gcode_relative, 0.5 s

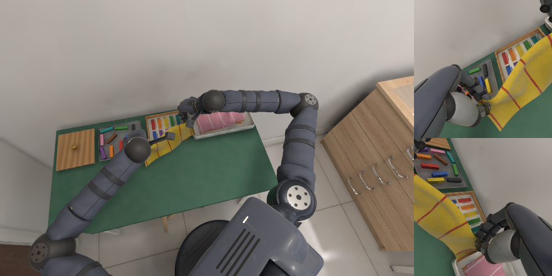R 535 -245 176, 0 0 -100, 98 19 0, 0, tips 17 44 122, 21 59 125, 4 57 124, -12 54 121, -28 55 109. L 546 -44 177, 0 0 -100, -96 28 0, 3, tips 15 -42 122, 21 -56 125, 4 -65 124, -13 -57 122, -28 -60 109. Base. Camera 146 45 924, 33 -34 -88, -68 -73 3

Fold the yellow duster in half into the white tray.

T1 G91 G1 X-0.2 Y-7.5 Z0.6 A0.0 B0.0 C0.3 S0.0
T2 G91 G1 X-1.6 Y-7.1 Z-0.2 A0.1 B0.0 C0.8 S0.0
